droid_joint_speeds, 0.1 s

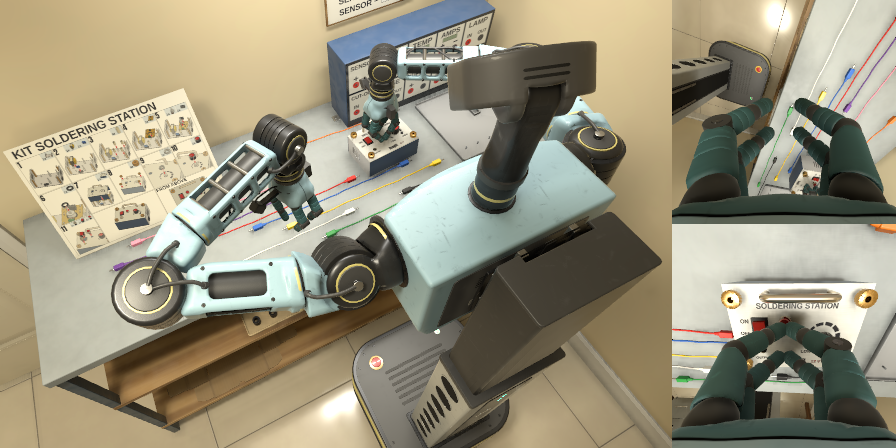R joints 84 24 -89 81 85 -87 142, 522 -80 97, 1 1 -100, 9 -100 0, 0, tips 18 -4 130, 19 8 131, -19 6 131, -19 -6 131. L joints 141 77 -121 143 -68 94 83, 294 240 221, 0 0 -100, 94 34 0, 21, tips 18 18 131, 19 -19 131, -19 -19 131, -19 19 131. Torso joints 668. Base. Camera -211 353 963, 51 -20 -84, -43 -90 -5

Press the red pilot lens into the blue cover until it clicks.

[-0.04, -0.03, -0.01, -0.05, -0.03, 0.04, -0.02, 1.00, 0.000, 0.041, -0.027, 0.000, -0.070, -0.043, 0.000, -0.066, -0.042, 0.000, 0.066, -0.042, -0.01, -0.03, 0.00, -0.02, 0.00, -0.01, 0.00, 0.81, 0.000, 0.000, 0.000, 0.000, 0.000, 0.000, 0.000, 0.000, 0.000, 0.000, 0.000, 0.000, -0.001, 0.000, 0.000, 0.00]
